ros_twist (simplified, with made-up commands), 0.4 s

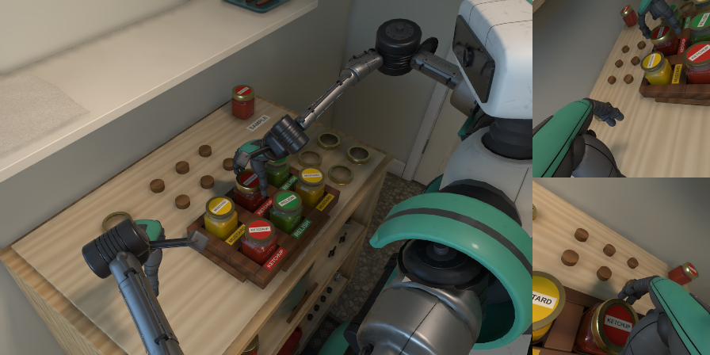R 507 2 123, -1 0 -100, 96 -26 -1, 85, tips 15 -4 124, 24 96 125, 6 96 125, -10 41 61, -21 39 55. L 463 339 189, 0 0 -100, -71 71 0, 90, tips 15 6 124, 24 -99 126, 6 -99 126, -10 -40 66, -22 -39 59. Base. Camera 76 574 812, 41 -60 -69, -81 -59 4

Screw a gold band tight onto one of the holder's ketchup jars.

right_twist: {linear: {x: -0.003, y: 0.000, z: 0.002}, angular: {x: 0.02, y: 0.00, z: 1.89}}
right_gripper: {position: 0.084}
right_thumb: {thumb_x: 0.000, thumb_y: 0.003, thumb_z: 0.000}
right_index: {index_x: -0.002, index_y: 0.000, index_z: 0.000}
right_middle: {middle_x: 0.000, middle_y: 0.000, middle_z: 0.000}
right_ring: {ring_x: 0.000, ring_y: 0.001, ring_z: 0.005}
right_little: {little_x: -0.002, little_y: 0.000, little_z: 0.008}
left_twist: {linear: {x: 0.000, y: 0.000, z: 0.000}, angular: {x: 0.00, y: 0.00, z: 0.00}}
left_gripper: {position: 0.089}
left_thumb: {thumb_x: 0.000, thumb_y: 0.000, thumb_z: 0.000}
left_index: {index_x: 0.000, index_y: 0.000, index_z: 0.000}
left_middle: {middle_x: 0.000, middle_y: 0.000, middle_z: 0.000}
left_ring: {ring_x: 0.000, ring_y: 0.000, ring_z: 0.000}
left_little: {little_x: 0.000, little_y: 0.000, little_z: 0.000}
cmd_vel: {linear: {x: 0.000, y: 0.000}, angular: {z: 0.000}}
